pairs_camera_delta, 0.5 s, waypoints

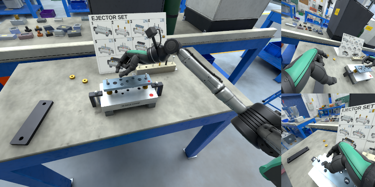R -83 -83 515, -66 73 18, -54 -63 56, 5, tips 15 33 123, 16 63 124, 6 43 68, -10 40 61, -21 40 55. L -442 -41 354, 77 19 61, 33 70 -64, 54, tips 15 0 124, 15 -93 126, 6 -44 74, -10 -40 66, -22 -39 60. Base. Head -15 39. Camera 479, 4 -68 -73

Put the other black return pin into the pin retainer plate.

R: position x=+141 y=-69 z=+103 rotation rx=-1.4 ry=+23.6 rz=+24.8 grip=+10 thumb thumb_x=-1 thumb_y=-8 thumb_z=+1 index index_x=-1 index_y=+4 index_z=+2 middle middle_x=+0 middle_y=+0 middle_z=+5 ring ring_x=+0 ring_y=+0 ring_z=+5 little little_x=+0 little_y=+0 little_z=+4 | L: position x=+1 y=+0 z=+0 grip=+1 thumb thumb_x=+0 thumb_y=+0 thumb_z=+0 index index_x=+0 index_y=+0 index_z=+0 middle middle_x=+0 middle_y=+0 middle_z=+0 ring ring_x=+0 ring_y=+0 ring_z=+0 little little_x=+0 little_y=+0 little_z=+0 | base forward=+0 left=+0 turn_left=+0.0 | head pan=+0.0 tilt=-0.1
